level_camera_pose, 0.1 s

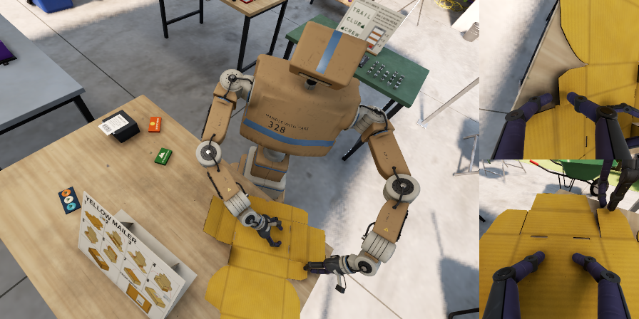R 312 936 217, 74 65 -15, -20 0 -98, 44, tips 0 -31 146, 0 29 146. L 423 921 84, -45 89 -3, -88 -44 19, 23, tips 0 21 146, 0 -19 146. Base. Camera 952, 12 84 53, 99 -15 0
R578734304574565485480500402044t500500500i500500500 L606730271455589497412456519023t500500500i500500500 B500500500

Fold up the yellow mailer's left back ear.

R578738305573567486480500402050t500503500i500509503 L604733271453588497413454518024i500499500
